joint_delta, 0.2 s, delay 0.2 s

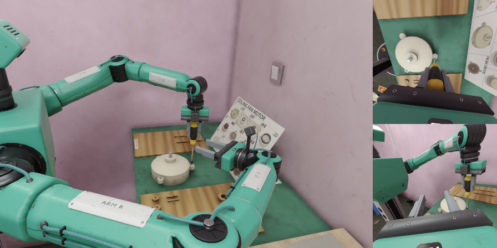R joints 89 48 -97 81 0 82 -97, 591 -163 262, -42 91 -3, 91 42 0, 50. L joints 107 16 -105 75 -71 85 -61, 668 43 196, -1 1 -100, 89 -46 -1, 29. Torso joints 624. Base. Camera 207 -744 651, 43 80 -41, 88 -47 2

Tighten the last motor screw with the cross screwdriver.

L524497461503532473999490 B500500500
